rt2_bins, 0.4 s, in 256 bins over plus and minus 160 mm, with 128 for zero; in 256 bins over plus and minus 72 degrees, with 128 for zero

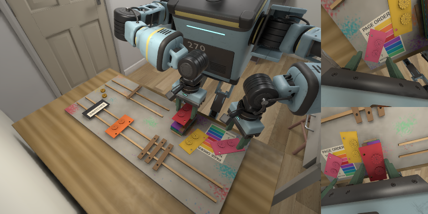R 436 91 91, 0 -1 -100, -1 -100 1, 54. L 420 282 70, 1 0 -100, -68 -73 -1, 69. Base. Camera 833 277 561, -55 -43 -72, -60 80 -2

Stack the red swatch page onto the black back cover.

0 128 128 121 128 128 128 140 128 128 128 128 128 128 94 128 128 128
